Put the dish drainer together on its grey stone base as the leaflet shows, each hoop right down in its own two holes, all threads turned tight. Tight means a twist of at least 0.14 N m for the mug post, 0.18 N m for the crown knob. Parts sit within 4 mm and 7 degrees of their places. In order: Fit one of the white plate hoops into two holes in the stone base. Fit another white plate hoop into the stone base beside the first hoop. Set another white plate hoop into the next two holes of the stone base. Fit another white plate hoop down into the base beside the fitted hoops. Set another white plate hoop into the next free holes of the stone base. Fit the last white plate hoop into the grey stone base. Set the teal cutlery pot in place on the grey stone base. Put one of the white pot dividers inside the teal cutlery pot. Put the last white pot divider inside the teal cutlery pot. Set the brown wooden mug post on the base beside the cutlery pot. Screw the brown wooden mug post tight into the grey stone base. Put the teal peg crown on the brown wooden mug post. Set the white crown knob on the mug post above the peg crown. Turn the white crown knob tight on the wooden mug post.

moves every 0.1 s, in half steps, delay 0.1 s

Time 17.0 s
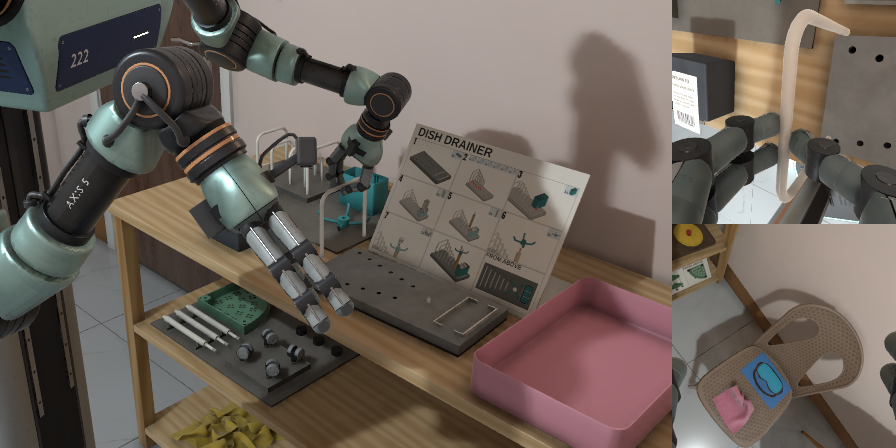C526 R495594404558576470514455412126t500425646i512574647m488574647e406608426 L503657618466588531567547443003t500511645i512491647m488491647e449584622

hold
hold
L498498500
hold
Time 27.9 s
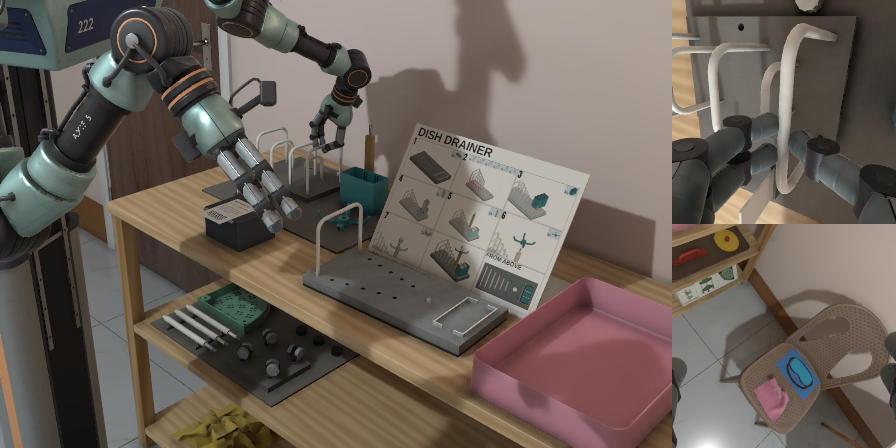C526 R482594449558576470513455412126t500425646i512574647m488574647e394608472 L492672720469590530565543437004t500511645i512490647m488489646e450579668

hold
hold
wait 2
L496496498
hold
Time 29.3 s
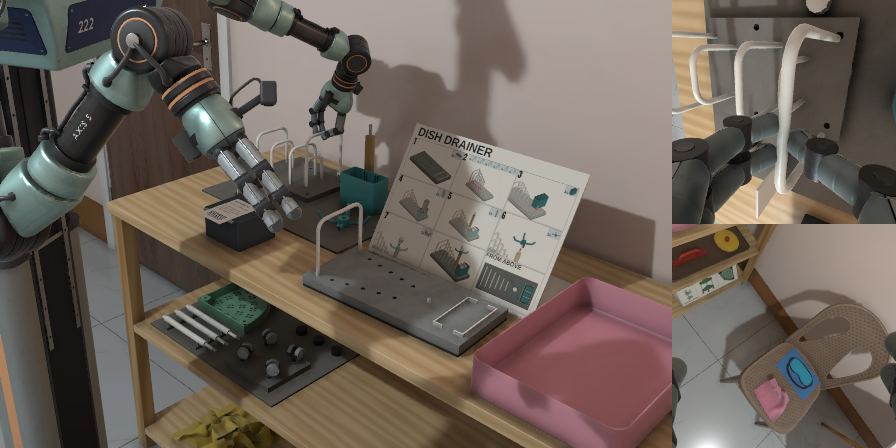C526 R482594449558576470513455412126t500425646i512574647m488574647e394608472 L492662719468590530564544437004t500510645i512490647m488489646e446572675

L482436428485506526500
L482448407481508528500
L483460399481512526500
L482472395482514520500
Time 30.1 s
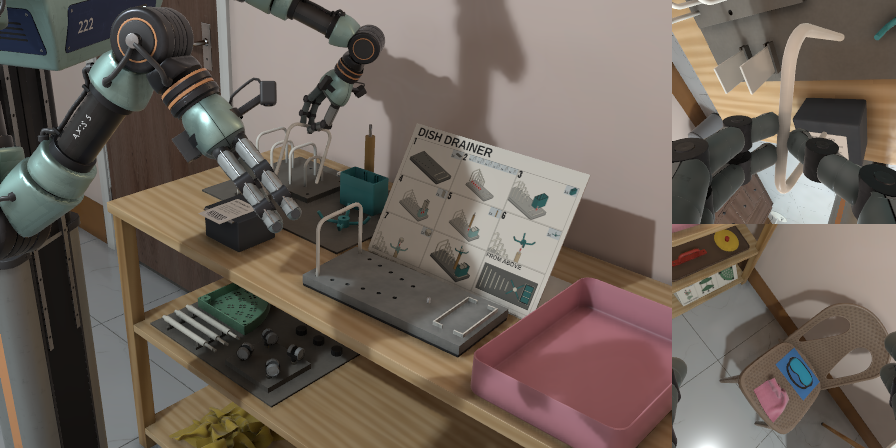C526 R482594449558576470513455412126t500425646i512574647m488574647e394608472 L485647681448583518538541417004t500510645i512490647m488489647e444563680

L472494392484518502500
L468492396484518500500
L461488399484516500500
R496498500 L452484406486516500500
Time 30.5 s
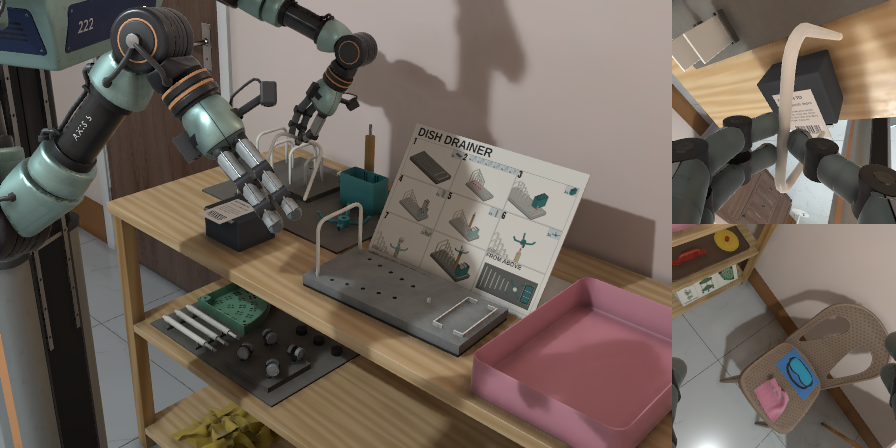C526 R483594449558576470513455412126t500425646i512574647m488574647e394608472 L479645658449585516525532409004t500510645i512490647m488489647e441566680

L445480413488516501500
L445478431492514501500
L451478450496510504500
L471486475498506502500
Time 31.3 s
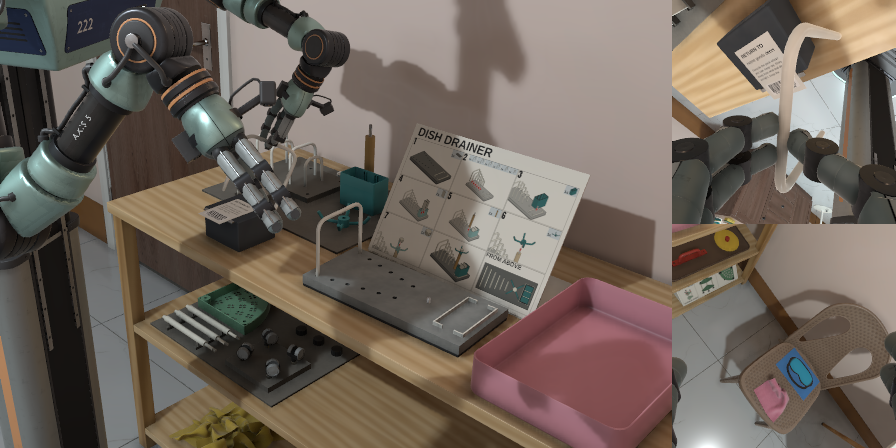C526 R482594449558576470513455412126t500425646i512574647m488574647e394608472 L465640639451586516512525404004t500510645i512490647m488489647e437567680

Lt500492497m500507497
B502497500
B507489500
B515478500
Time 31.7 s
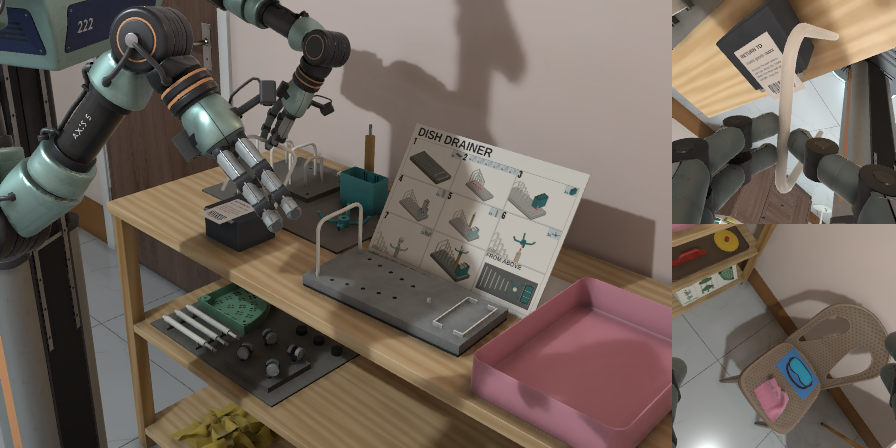C526 R482594449558575469513455412126t500425646i512574647m488574647e394608472 L466641639451586515513525404004t500510645i512490647m488490646e437567680

B524467500
B530458500
L504496486502500502500 B534451500
L503498492 B536449500
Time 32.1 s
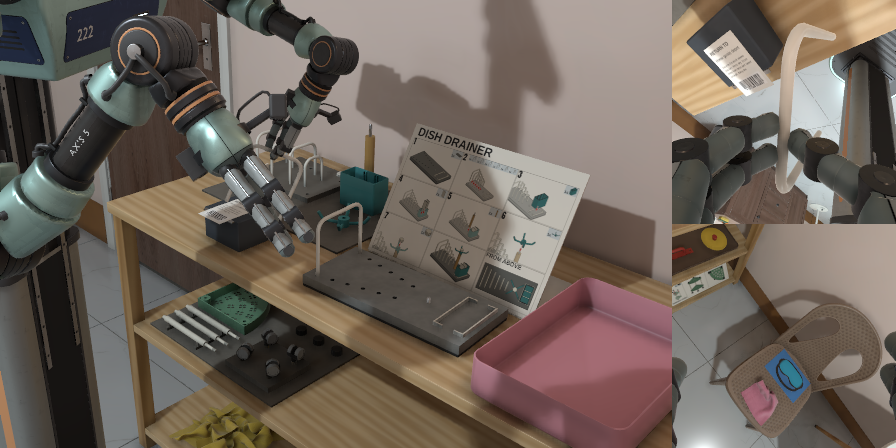C526 R487594431558575469513455412126t500425646i512574647m488574647e398608456 L470640621451586515513525404004t500510646i512490646m488490646e441568665

B535450500
B531455499
B527461499
B521470500
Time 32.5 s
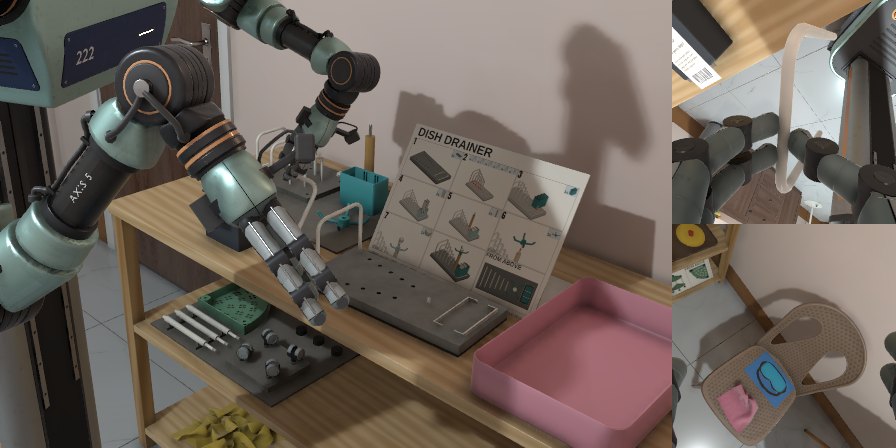C526 R495595405558576470513455411126t500425646i512574647m488574647e405608432 L478640595450585516512525404004t500510646i512490646m488490646e448568639

B514480500
hold
hold
hold
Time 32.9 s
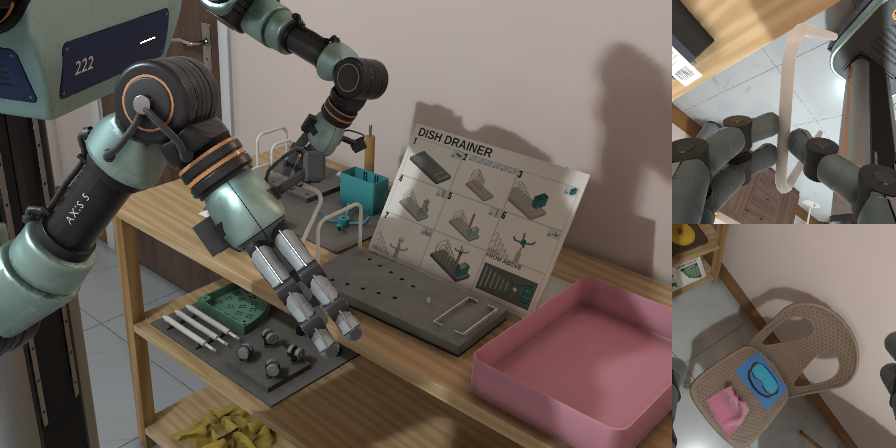C526 R496595396558576470513455411126t500425646i512574647m488574647e408608421 L480640587450585516512526404004t500510646i512490646m488490646e451568628

hold
hold
hold
hold
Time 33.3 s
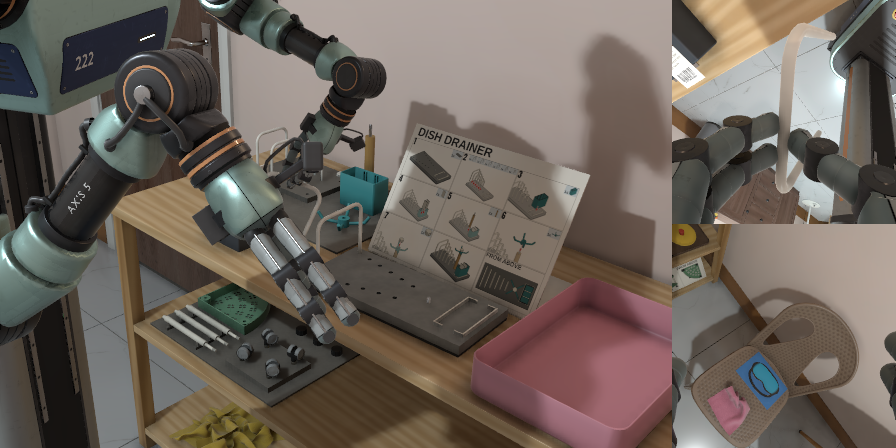C526 R496594399558575469513455412126t500425646i512574647m488574647e408608421 L480641589450585516512525404004t500510646i512490646m488490646e451568629

hold
hold
hold
L520506516505492493500
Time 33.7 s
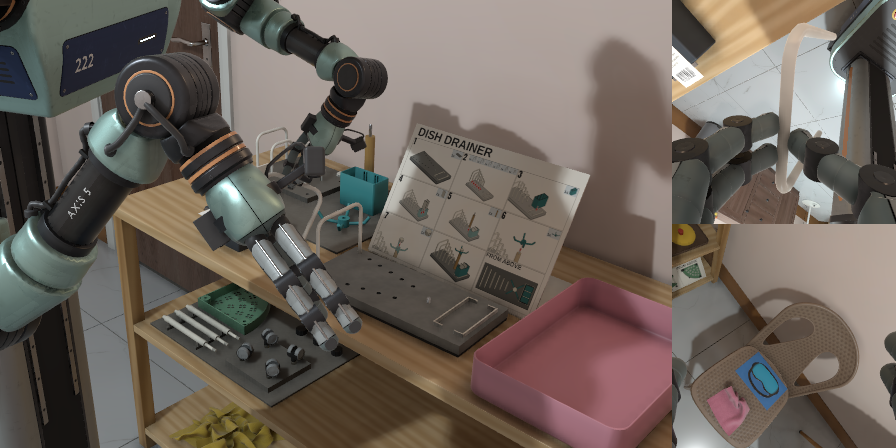C526 R496594398558576470513455412126t500425646i512574647m488574647e408608421 L480641588450585516512525404004t500510646i512490646m488490646e451568628

L543514527510482487500
L554516534514476483500
L556514539516474484500
L554512542518474484500
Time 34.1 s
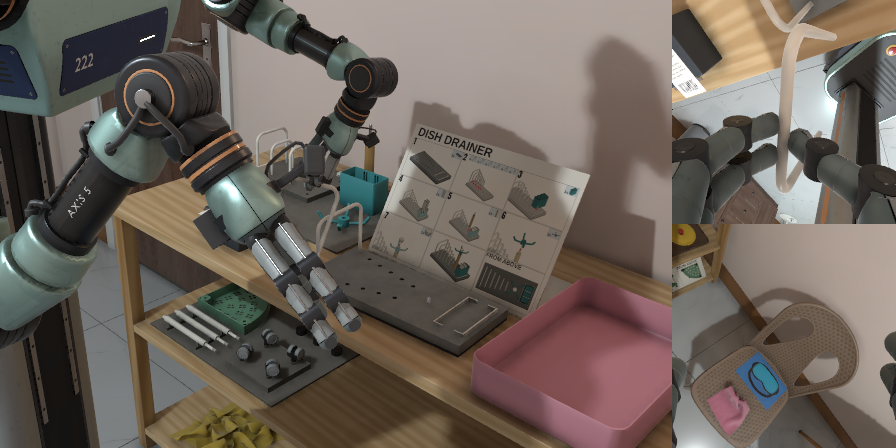C526 R496594398558576470513455412126t500425646i512574647m488574647e408608421 L489644595456588516527531409004t500510646i512490646m488490646e453568628

L546514541518472484500
L540518539520472484500
L534522534520474486500
L531532530520474486500
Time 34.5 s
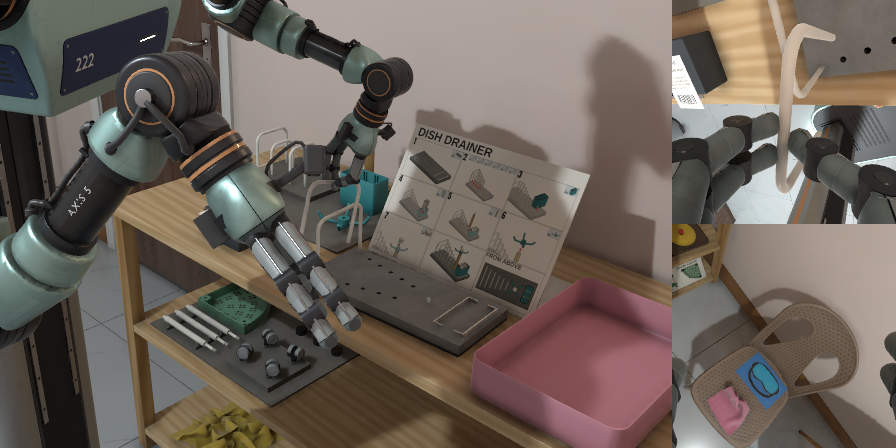C526 R496594398558576469513455412126t500425646i512574647m488574647e408608421 L500648603461590520549538421004t500510646i512490646m488490646e454571626

L529542525522474484500
L524548519520478486500
L517546514517482488500
L507528507511490493500
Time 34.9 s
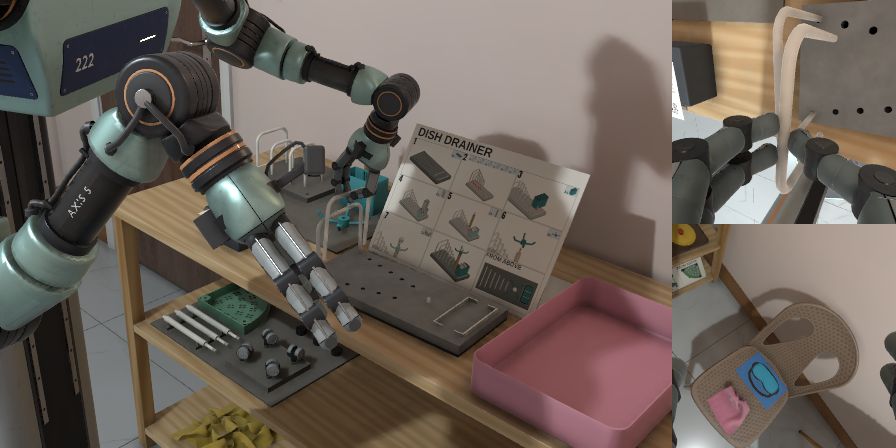C526 R496594398558576470513455412126t500425646i512574647m488574647e408608421 L506657609466590526565543438004t500510646i512490646m488490646e453582619

L500508500506496497500
L498498498502500498500
hold
L498500500
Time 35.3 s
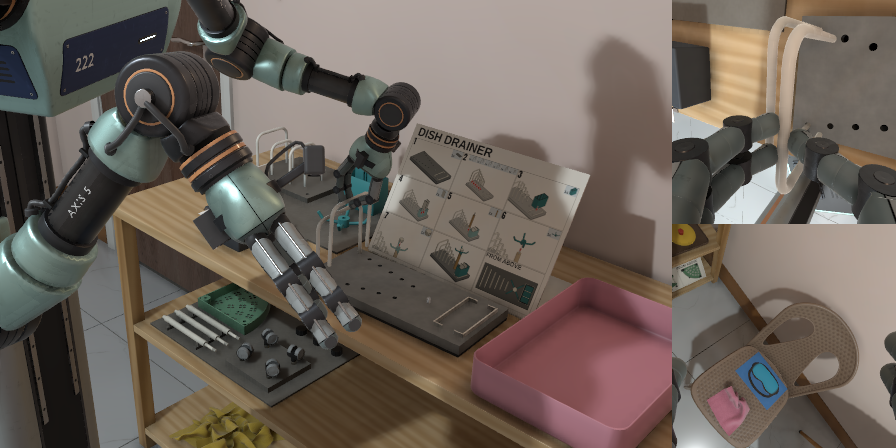C526 R496594398558576470513455412126t500425646i512574647m488574647e408608421 L507660609467590528568544441004t500510646i512490646m488490646e453586615

L502516500499502494500
L506532499499502492500
L502530498499502494500
L498516496
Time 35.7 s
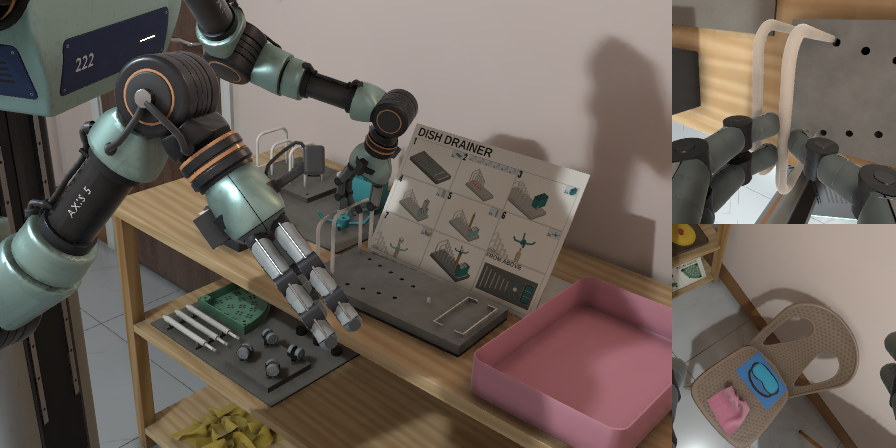C526 R496594398558576470513455412126t500425646i512574647m488574647e408608421 L508665609470591528569541440004t500510646i512490646m488490646e452588614

L494508497
L492506497
L492506497
L494504497
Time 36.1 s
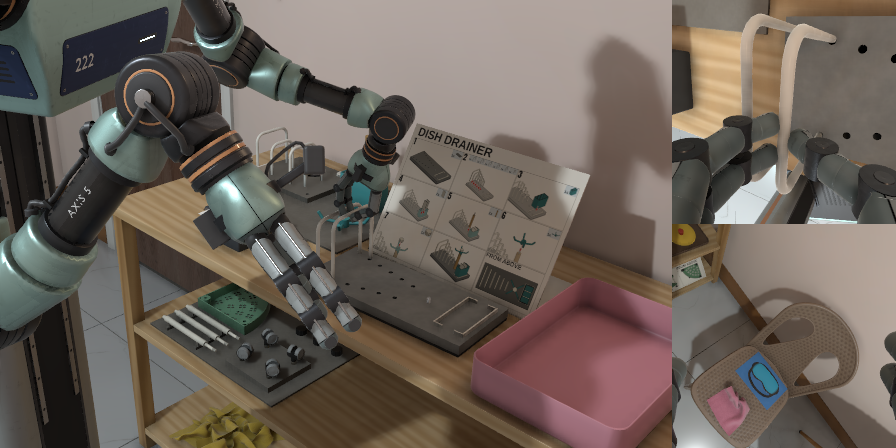C526 R496594398558576470513455412126t500425646i512574647m488574647e408608421 L508667609471592528569540440004t500510646i512490646m488490646e451590612

L496504500
L498502500
L500500500
hold
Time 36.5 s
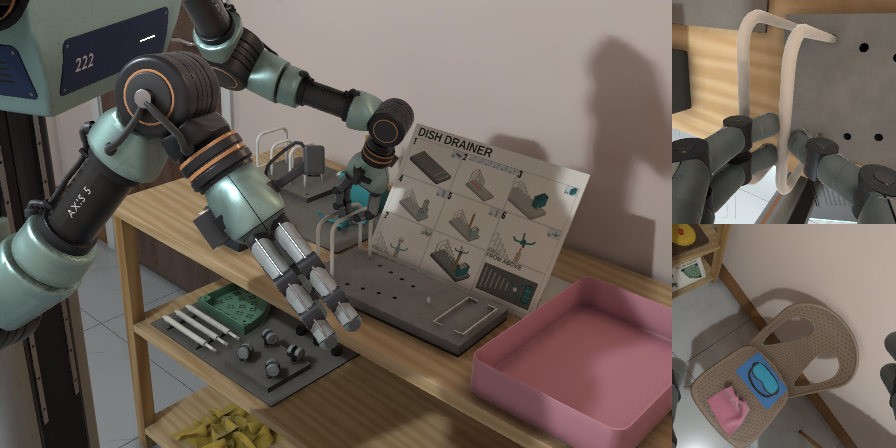C526 R496594398558576470513455412126t500425646i512574647m488574647e408608421 L507668609471592528569540440004t500510646i512490646m488490646e451590612

hold
hold
L498506498
L498512498
L498516500
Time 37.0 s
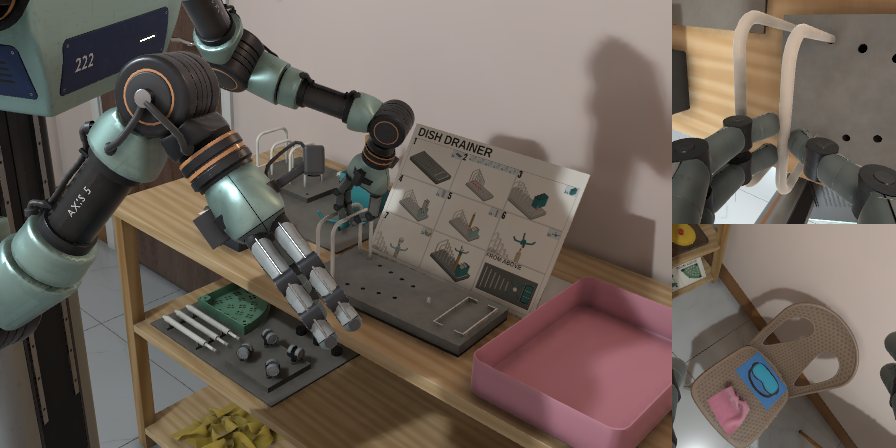C526 R496594398558576470513455412126t500425646i512574647m488574647e408608421 L508670609471592528569540440004t500510646i512490646m488490646e451591611

L500514500
L500508500
hold
hold
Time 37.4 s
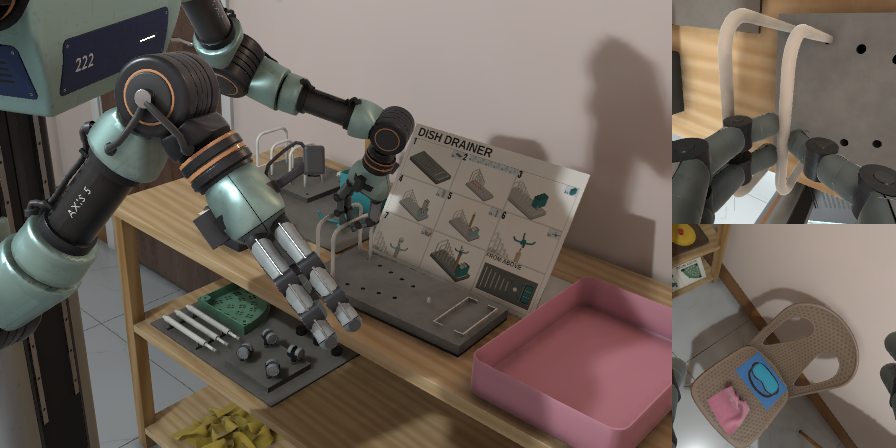C526 R496594398558576470513455412126t500425646i512574647m488574647e408608421 L508672609471592528569540440004t500510646i512490646m488490646e451593609

L496498500
Lt500493497i500505498m500504498
L498498500t500498499i500502499m500502499
Lt500501500i500499500m500499500
Lt500502500i500498500m500498500
Lt500503500i500497500m500497500
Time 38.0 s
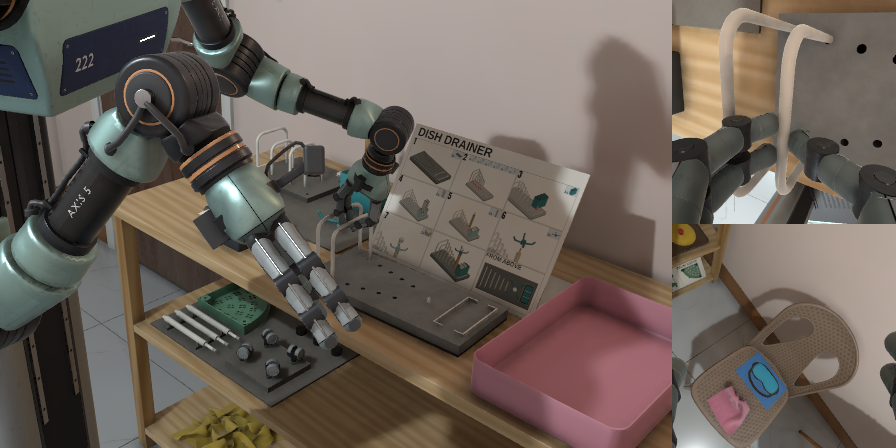C526 R496594398558576470513455412126t500425646i512574647m488574647e408608421 L508672609471592528569540440006t500512646i512489647m488488646e451593609

Lt500504500i500496500m500496500
Lt500507500i500494500m500494500
Lm500496500
Li500497500
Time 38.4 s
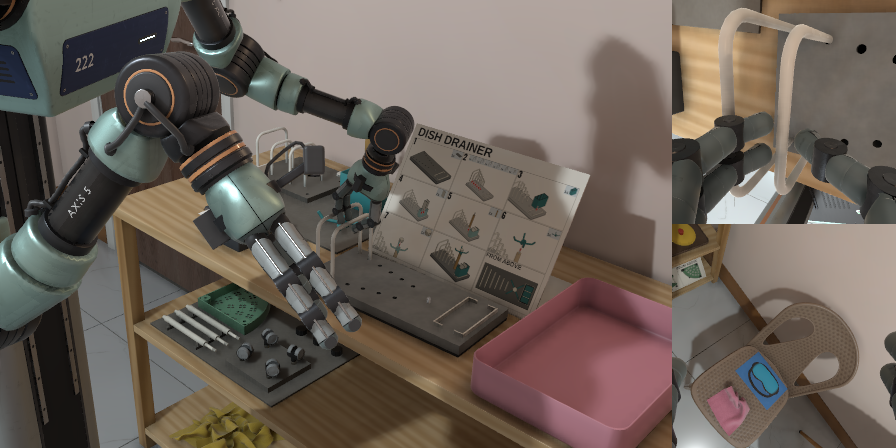C526 R496594398558576470513455412126t500425646i512574647m488574647e408608421 L508672609471592528569540440016t500517646i512484647m488484646e451593609

Lt500501500
L498494498
L505472491
L513448491502500500500
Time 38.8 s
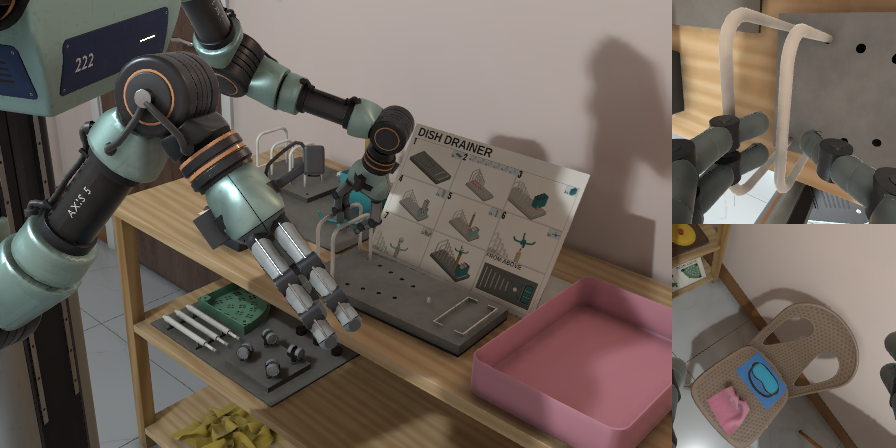C526 R496594398558576470513455412126t500425646i512574647m488574647e408608421 L508671609471592528569540440020t500519646i512482647m488482646e451593609

L516440518508500501500
L512444552512502503500
L505464583513504506500
L496482602513504506500
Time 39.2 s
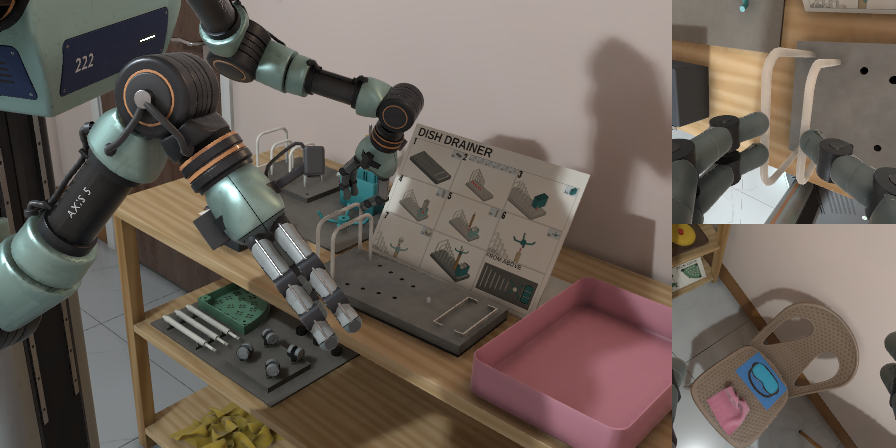C526 R496594398558576470513455412126t500425646i512574647m488574647e408608421 L511660615470589534568545442020t500519646i512482647m488482646e454587614

L493492610513504506500
L491492610511504507500
L494492592507504505500
L494492570506502503500
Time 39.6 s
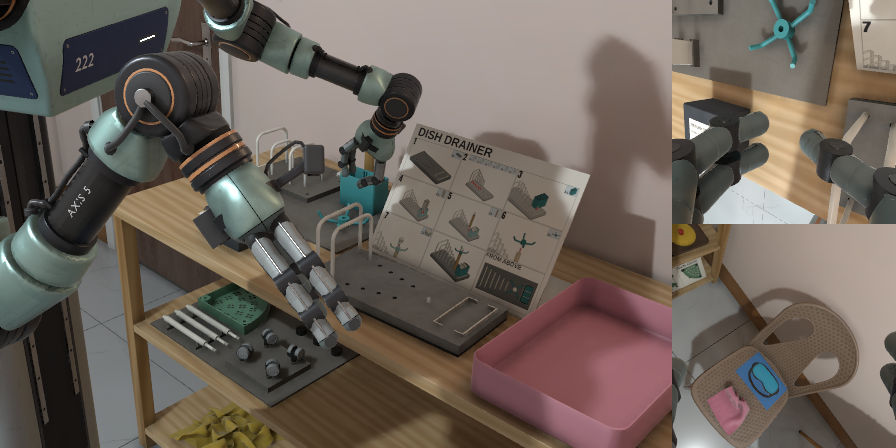C526 R496594398558576469513455412126t500425646i512574647m488574647e408608421 L510658638467585542564553444020t500519646i512482647m488482646e456579620

L495494540
hold
L498498500
hold
hold
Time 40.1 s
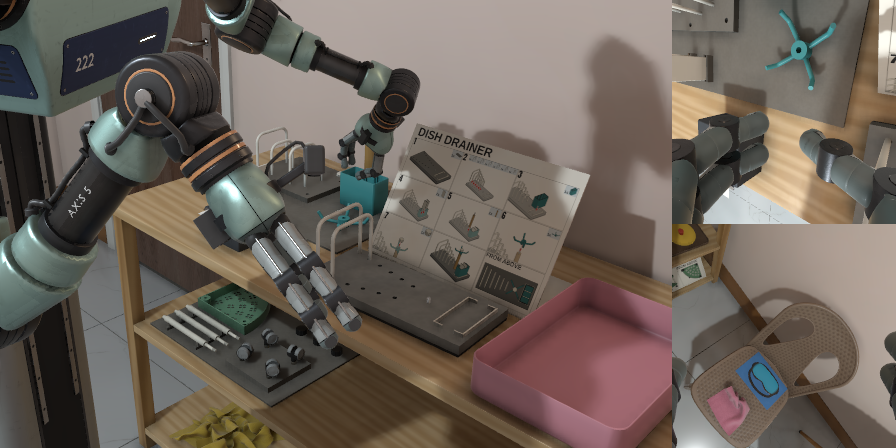C526 R496594398558576470513455412126t500425646i512574647m488574647e408608421 L510658646466583544563554445020t500519646i512482647m488482646e457576622

B496504500
B489510500
B480518500
B472526501
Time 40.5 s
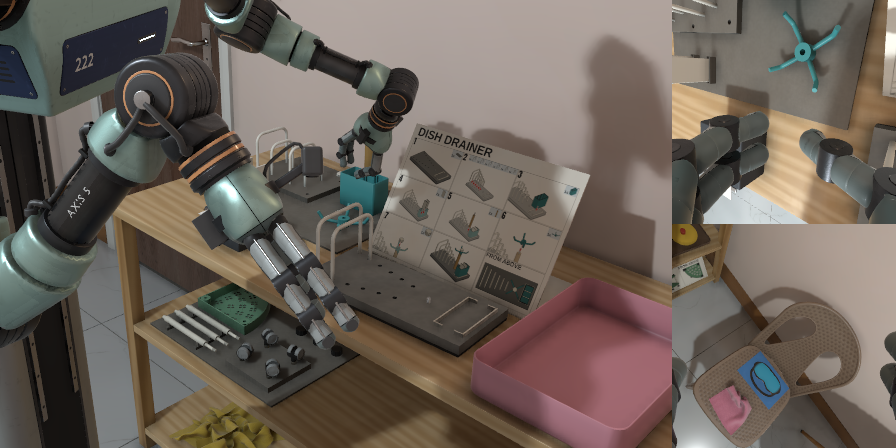C526 R495595400558576470513455411126t500425646i512574647m488574647e407608423 L509657648466583544563555445020t500519646i512482647m488482646e456577625

B465532501
B460537501
B455541501
B453544501
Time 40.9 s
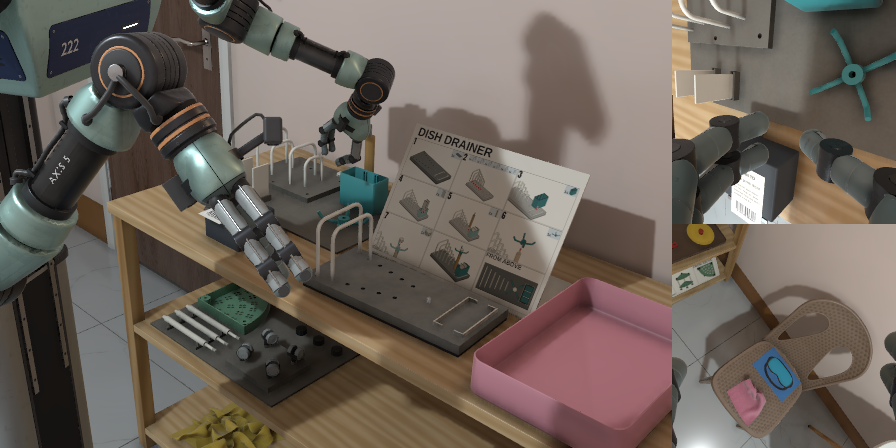C526 R485594421558575470513455412126t500425646i512574647m488574647e398608440 L498658668466583544563554445020t500519646i512482647m488482646e446576642

B450546501
B451546501
B451545501
B453543501
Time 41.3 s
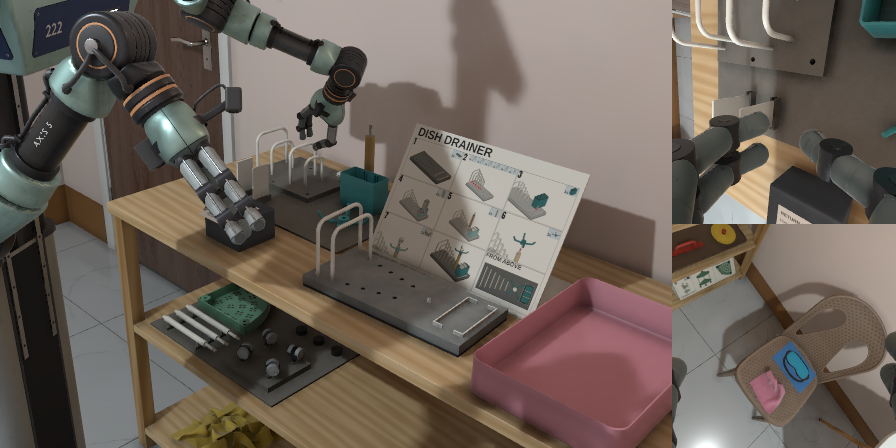C526 R472594446558576470513455412126t500425646i512574647m488574647e385608465 L484658693466583543563554445020t500519646i512482647m488482646e433577667

B457540501
B463534501
B469528501
B477521501
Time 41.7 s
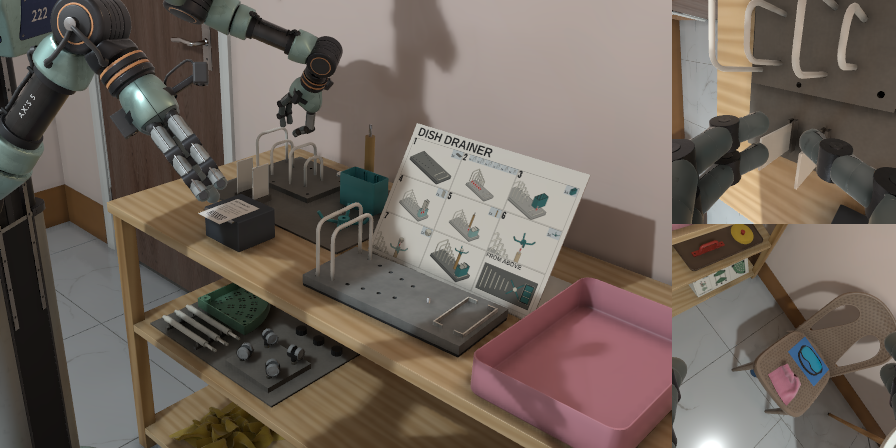C526 R460594469558575470513454412126t500425646i512574647m488574647e374608488 L472658716466584543564554445020t500519646i512482647m488482646e421577689

B484515500
B492507500
hold
hold
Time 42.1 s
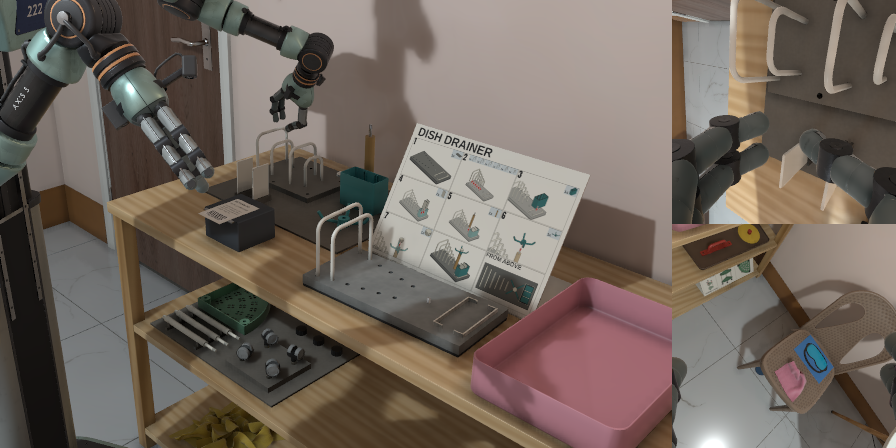C526 R457594475558575470513454412126t500425646i512574647m488574647e369608496 L468658722466584543564554445020t500519646i512482647m488482646e416577698

hold
hold
hold
hold
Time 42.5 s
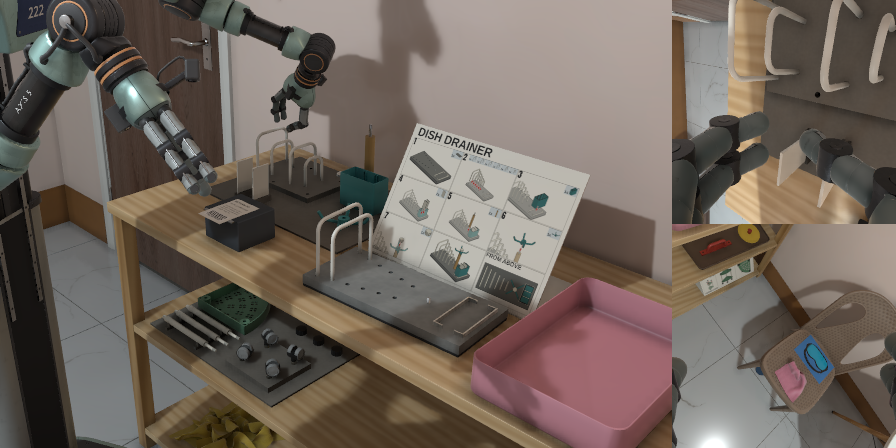C526 R458595474558576470513455412126t500425646i512574647m488574647e369608496 L469658721466583543564554445020t500519646i512482647m488482646e416577698

hold
hold
hold
L497498524498500500500
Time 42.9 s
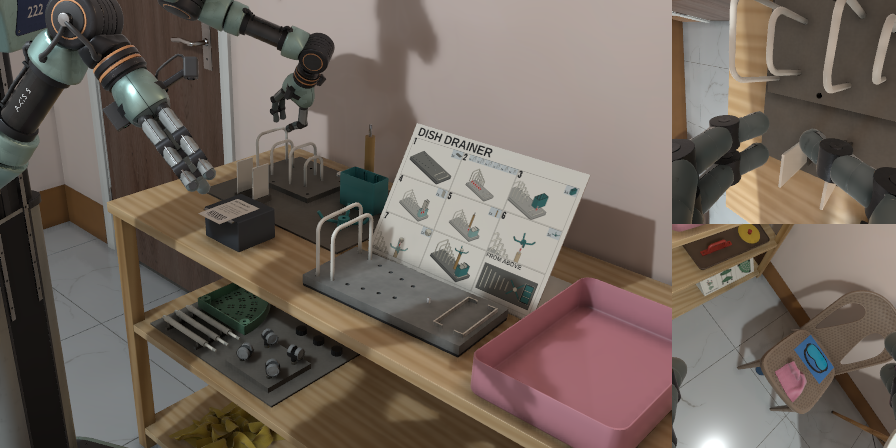C526 R457594474558576470513455412126t500425646i512574647m488574647e369608496 L469658722466583543564554445020t500519646i512482647m488482646e416577698

L496498556496500498500
L495498582494500497500
L494498592491502495500
L491500598489502495500
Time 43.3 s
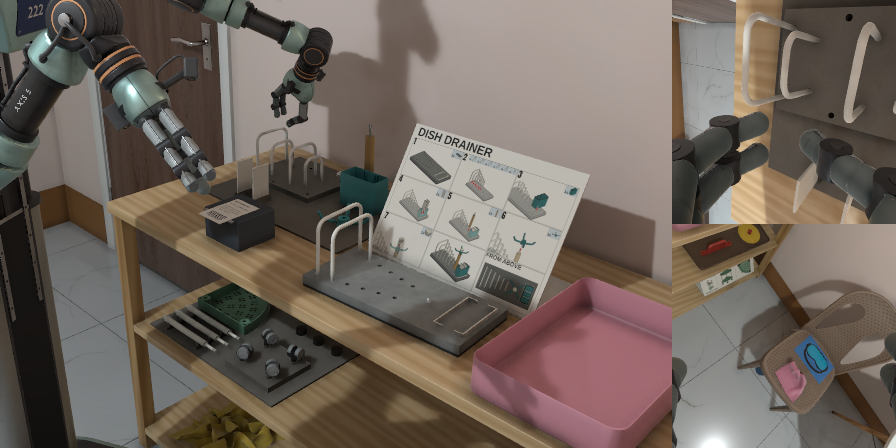C526 R457594474558576470513455412126t500425646i512574647m488574647e369608496 L468658734467585540564552444020t500519646i512482647m488482646e417573700

L487504593489502495500
L486514573488502497500
L484522551488502501500
L487516523492502501500
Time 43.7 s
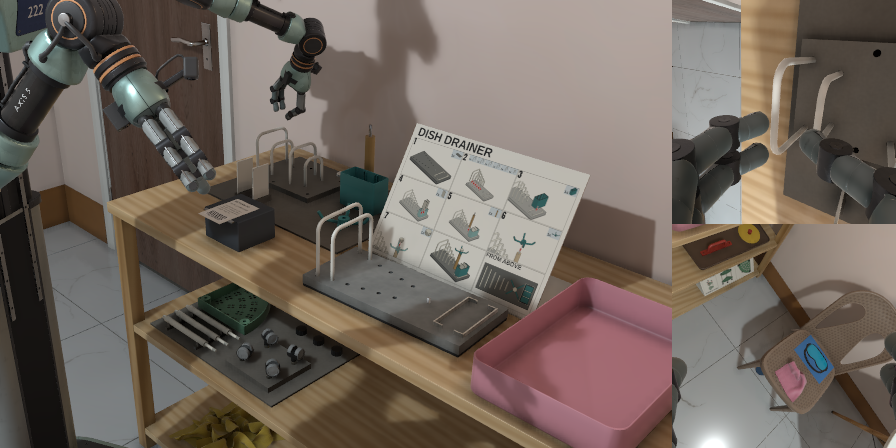C526 R457594474558576470513455412126t500425646i512574647m488574647e369608496 L466661752469589532565545438020t500519646i512482647m488482646e421571700

hold
L496498500
hold
hold
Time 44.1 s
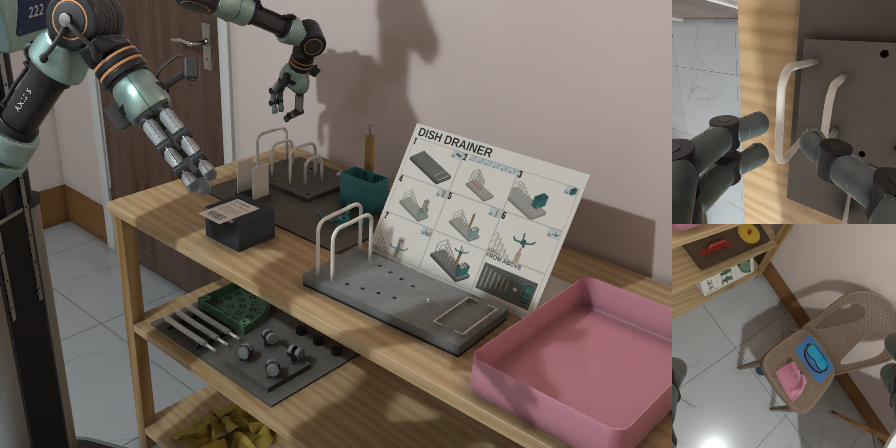C526 R457594474558576470513455412126t500425646i512574647m488574647e369608496 L465662754469590530564543437020t500519646i512482647m488482646e424573697

L481514494
L465530492
L462538496
L470536501
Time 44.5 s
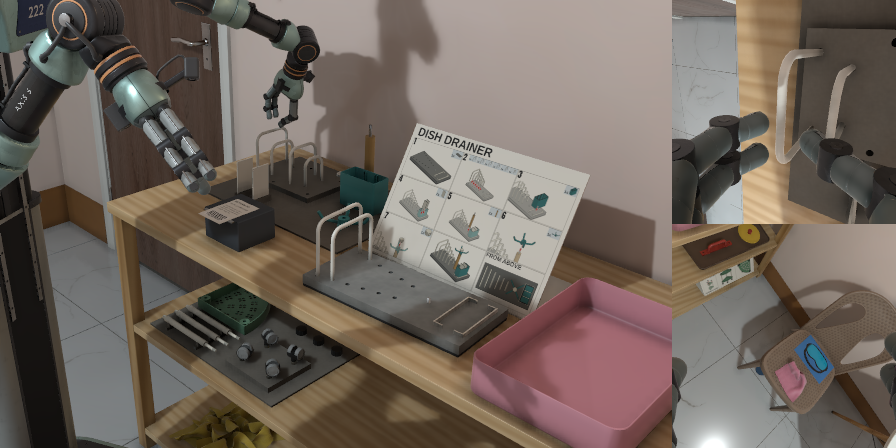C526 R457594474558576470513455412126t500425646i512574647m488574647e369608496 L461667753469590531564543437020t500519646i512482647m488482646e421574698

L477536505
L483534506
L492518503
hold
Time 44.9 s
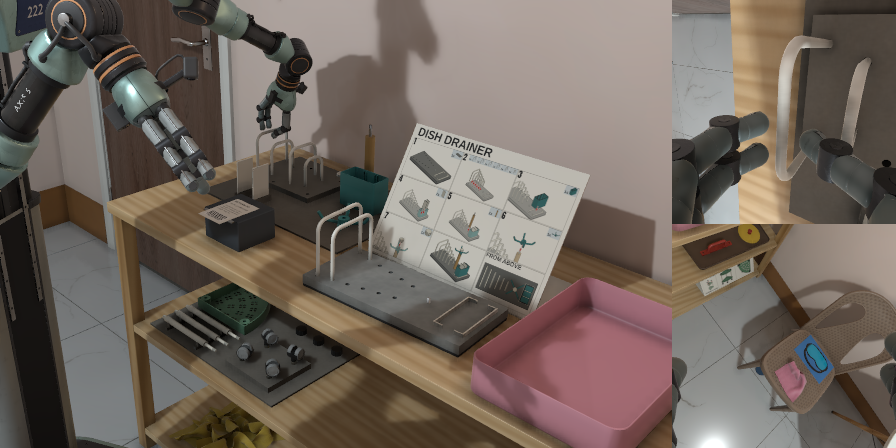C526 R457594474558576470513455412126t500425646i512574647m488574647e369608496 L457675755469590530564543437020t500519646i512482647m488482646e423579694

hold
Lt500495500i500504500m500503500
L496496500i500505500m500504500
Lt500494500i500505500
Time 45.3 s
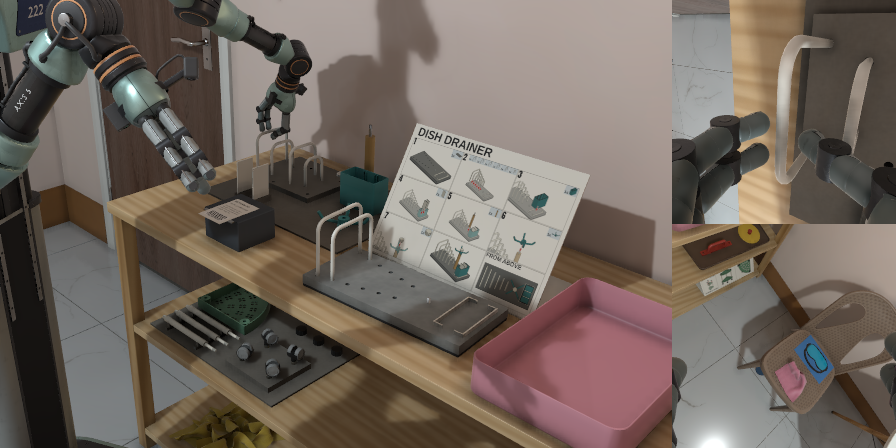C526 R457594474558576470513455412126t500425646i512574647m488574647e369608496 L457675755469590531564543437017t500517646i512483647m488483646e424579693

Lt500494500i500505500m500504500
Lt500495500i500505500m500504500
Lt500494500i500505500m500504500
Lt500499499i500501499m500504500
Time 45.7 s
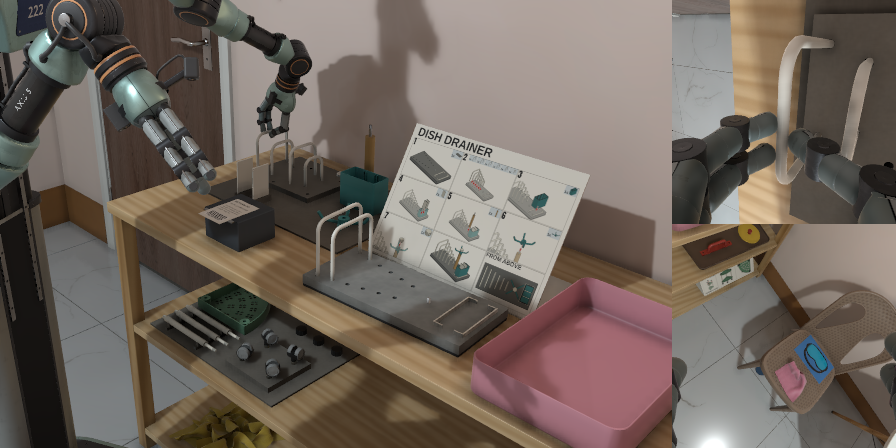C526 R457594474558576470513455412126t500425646i512574647m488574647e369608496 L457675755469590531564543437006t500511646i512488647m488488646e424579693

Lt500497499i500503499m500501500
Lt500494497i500505497m500503498
Lt500491496i500507497m500505498
Lt500490495i500508497m500506497
Lt500491496
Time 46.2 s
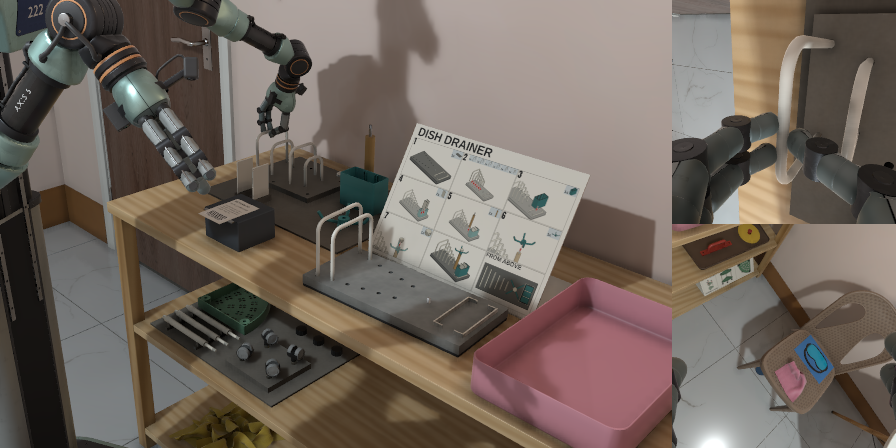C526 R457594474558576470513455412126t500425646i512574647m488574647e369608496 L457675755469590531564543437004t500510645i512489646m488489646e424579693

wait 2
L498472500
L498446500
L491434495500498502500
L482434482497498506500
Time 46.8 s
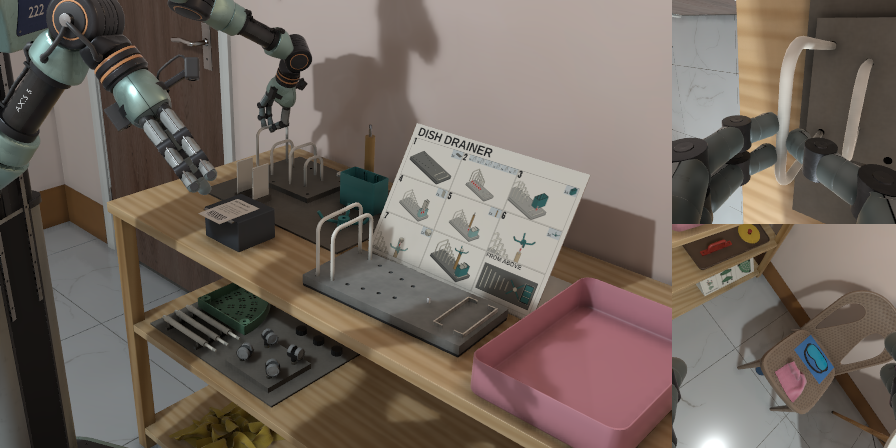C526 R458594474558576470513455412126t500425646i512574647m488574647e369608496 L457670755469590531564544437004t500510645i512489647m488489646e419575698

L469446454493496511500
L456462427488494517500
L454478410487494523500
L461486401487498525500
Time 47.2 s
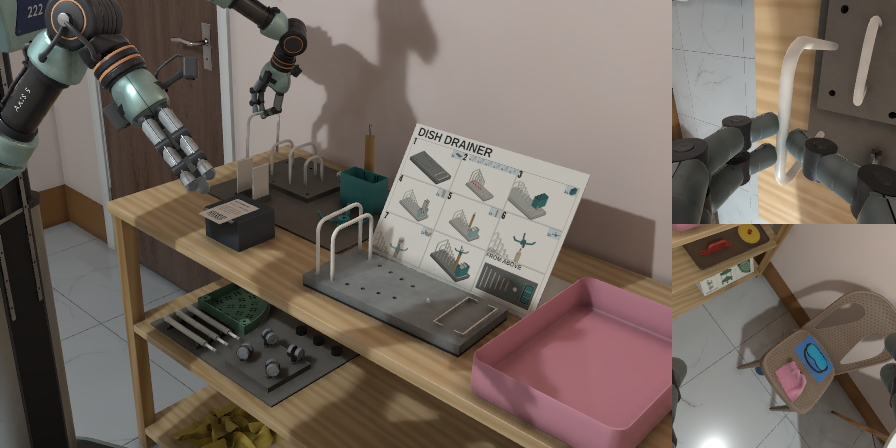C526 R457594474558576470513455412126t500425646i512574647m488574647e369608496 L451659746462589526562546437004t500510645i512489647m488489646e414560707

L480488395487500523500
L500486397490504517500
L525482402495506511500
L544478410498508504500
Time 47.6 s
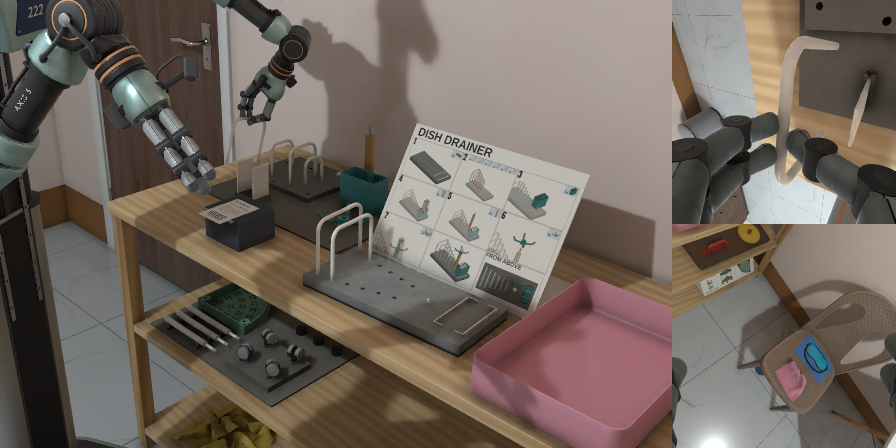C526 R457594474558576470513455412126t500425646i512574647m488574647e369608496 L446657725449583520554550432004t500510645i512489647m488489646e413560707

L562470416500508498500
L568464429503508494500
L572456438503506488500
L569448443504506486500
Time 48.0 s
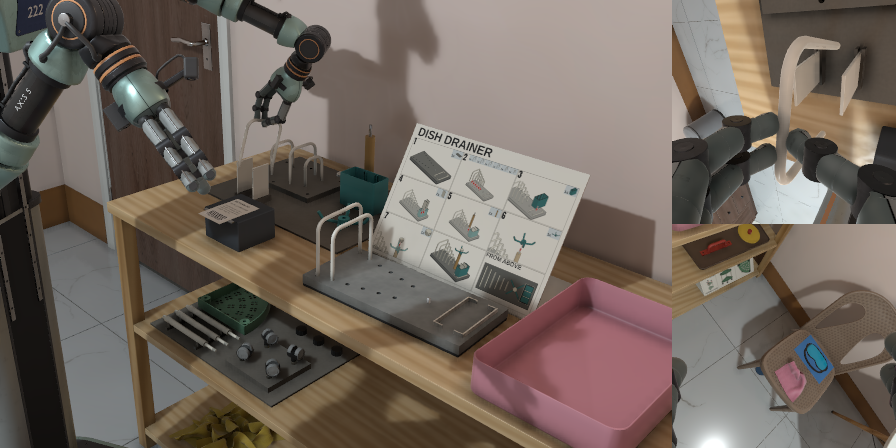C526 R457594474558576470513455412126t500425646i512574647m488574647e369608496 L459651707450584523550550429004t500510645i512489647m488489646e416570702

L564436449504506482500
L556430454504506480500
L539432460502508482500
L518446468501506488500
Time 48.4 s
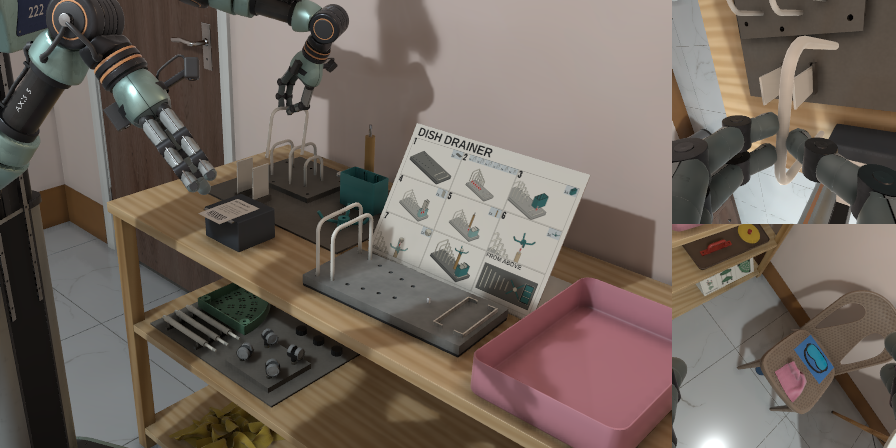C526 R457594474558576470513455412126t500425646i512574647m488574647e369608497 L474639697462588528553545428004t500510645i512489647m488489646e421570700

L506466481501504492500
hold
hold
L498498500
